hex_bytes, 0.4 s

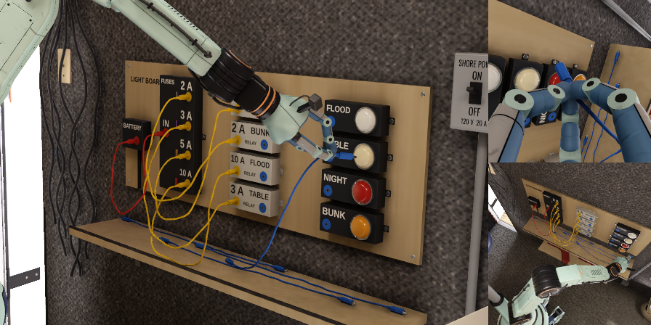R 165 241 1498, 77 57 30, -54 82 -18, 0, tips 0 -5 146, 6 3 145, -5 4 147. Base. Camera 583, 0 18 98, 100 -2 0

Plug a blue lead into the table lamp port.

5B17BA77A89D5FA669D8B8007C383283F8268527C181F853800800800
